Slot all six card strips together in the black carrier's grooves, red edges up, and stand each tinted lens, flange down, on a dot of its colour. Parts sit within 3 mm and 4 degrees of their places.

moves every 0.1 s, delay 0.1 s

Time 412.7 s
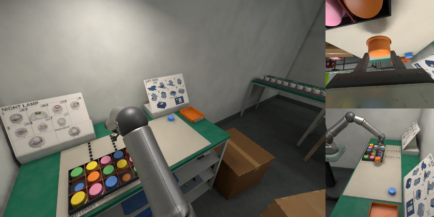C531 R466655405566571525466499594057e475563331

R484501445499519500500
R484501445499518500500
R484501446499518500500
R484502447499519500500
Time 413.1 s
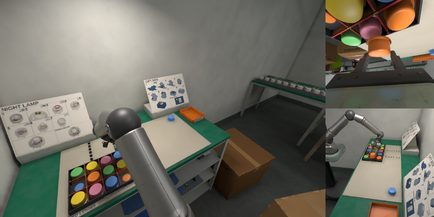C531 R461655384570571508490499599057e471561326

R484502449499518500500
R486506457499516500500
R489509466499513501500
R493509477499508501500
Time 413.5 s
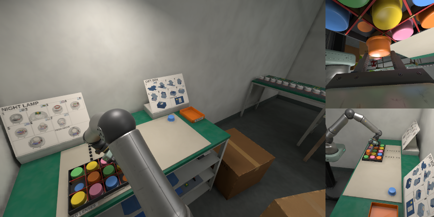C531 R454656361569571487519499598057e468560322

R495507486499503500500
R497504494
hold
hold
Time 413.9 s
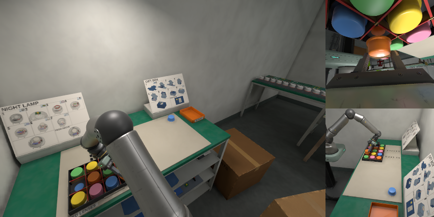C531 R453659356569571483524500597057e467561321

hold
R500505500
R500510500
R500514500
R500517500
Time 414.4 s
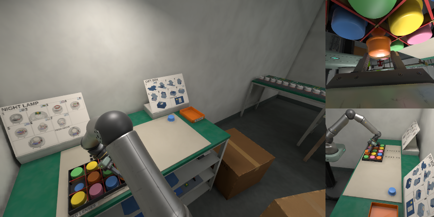C531 R452662356568571483524500597057e466562322

R500515500
R499511501
R499507501
R500504500
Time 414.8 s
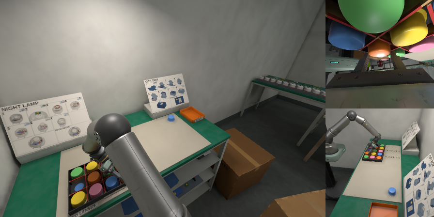C531 R452668356569571483524500597057e464565324

hold
hold
hold
R500501500500500501510
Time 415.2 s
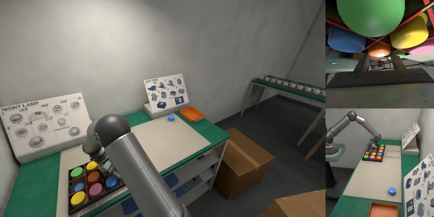C531 R452668356569571483524500597057e464565324

R500501500500500501507
hold
hold
R500497500
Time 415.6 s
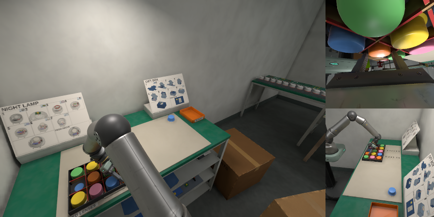C531 R452668356568571484524500597064e464565324

R500493500
R502488503500497500500
R504483508500493499500
R509485517500489499500e509491499
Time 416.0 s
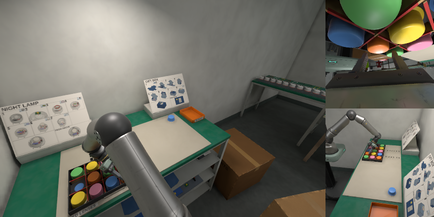C531 R453664357569571486520500598064e465563323

R514492529500486500500
R519497539500485500517
R521499544500486500500
R523500548500485500500
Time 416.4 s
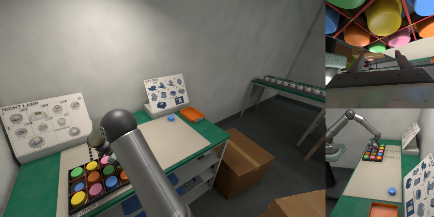C531 R461661374570571502497500600081e471561325

R524500548500485500500
R523500547500485501500
R523500548500485501500
R523500548500485500500
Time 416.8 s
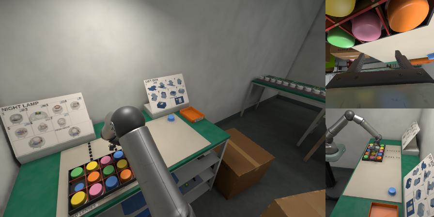C531 R471661395567572517474501597081e476562330

R523500548501485500500
R523500548501485500500
R523500548500485500500
R523500548500485501500
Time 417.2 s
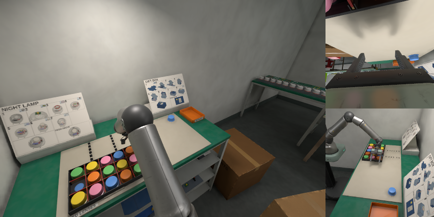C531 R482661417562572532453501588081e482564336

R524500548500485501500
R523500547501485500500
R522500548501485500500
R523500548500485501500
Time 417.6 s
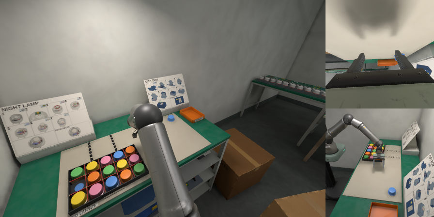C531 R492661438553572545434501575081e490567343

R523501548500485501500
R523500548501485501500
R522500548501485501500
R523500548500485501500
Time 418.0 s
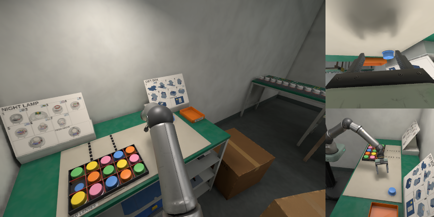C531 R503661460541572556419501558081e500574351

R522501548500485501500
R522501548500485501500
R521500547500485500500
R520501542501486500500
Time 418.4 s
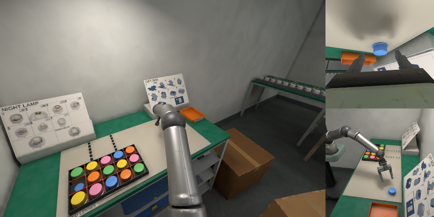C531 R513661481527573563408501538081e514589360

R516504535501488501500
R512505526501492501500
R507505516501496501500
R503502508
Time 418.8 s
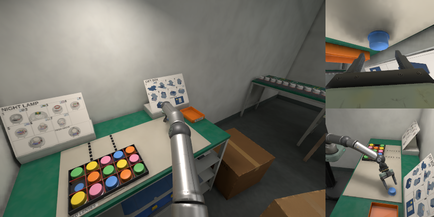C531 R518663492518573566404500526081e519606365

R501501503
hold
hold
hold
R500506502
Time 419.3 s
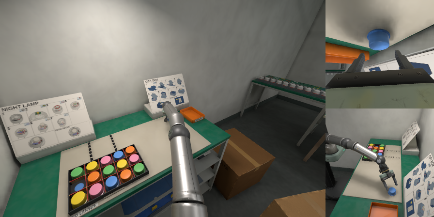C531 R519663493518572567403500526081e519608365

R500512503
R500515503
R501513502
R501509502
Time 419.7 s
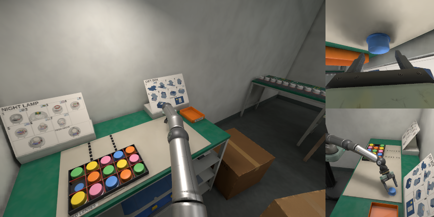C531 R519667494518572567403500526081e518613366

R501504502
hold
hold
R500499500500500500473
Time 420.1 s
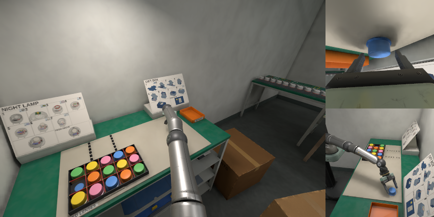C531 R519670495518572567403500526081e517617366

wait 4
R500500500500500500495
hold
hold
R500497500
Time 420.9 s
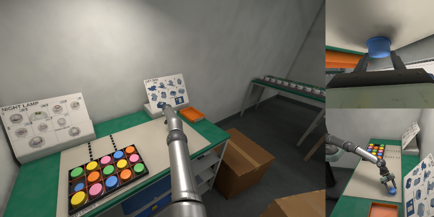C531 R519670495518572567403500526057e517617366

R499492499
R497487491
R495487481
R494493470
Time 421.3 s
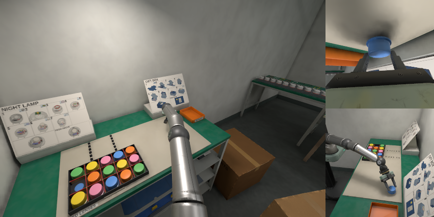C531 R518665491518572567403500526057e520603364

R491503463e503446484
R493506468
R496506479
R497508490
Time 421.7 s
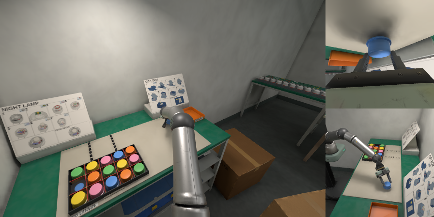C531 R515666478518572567403500526057e520585358

R499509497
R500509500
R500506500
hold
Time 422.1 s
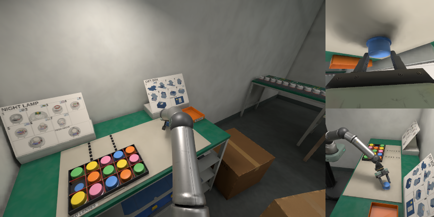C531 R515670477518572567403500526057e519586359

hold
hold
R500500500500500500523
hold
hold
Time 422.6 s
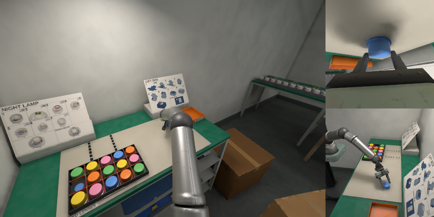C531 R515670477518572567403500526074e519586359

hold
R500500501499501500500
R500499501496502501500
R500499500492503502500
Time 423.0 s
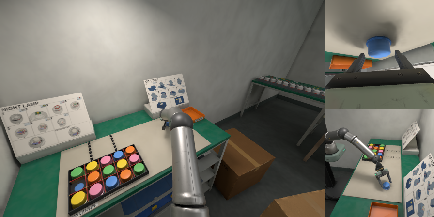C531 R515670477519573565404500527080e519586359

R501500500488505504500
R500500500486506505500
R501501500486506505500
R500501500488505504500
